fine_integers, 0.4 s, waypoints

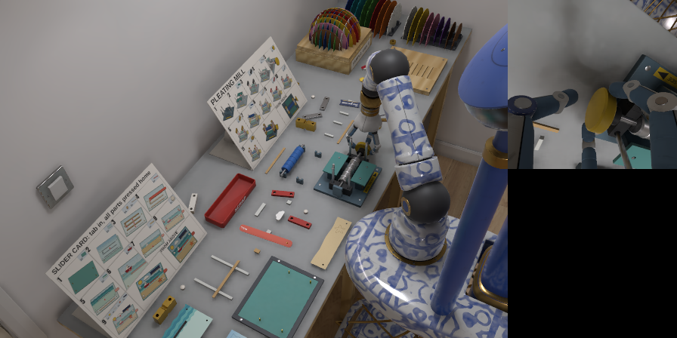R 358 -365 46, 0 9 -100, 1 100 9, 50, tips 0 -28 144, 33 12 145, -33 13 145. Base. Camera -65 815 1290, 42 -54 -73, -84 -53 -9
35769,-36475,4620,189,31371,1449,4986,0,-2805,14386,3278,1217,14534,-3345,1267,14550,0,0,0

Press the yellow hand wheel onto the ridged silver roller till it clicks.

35757,-36484,4664,195,31446,1417,6362,0,-4324,14687,3782,1943,14633,-3853,1879,14649,6,9,-4
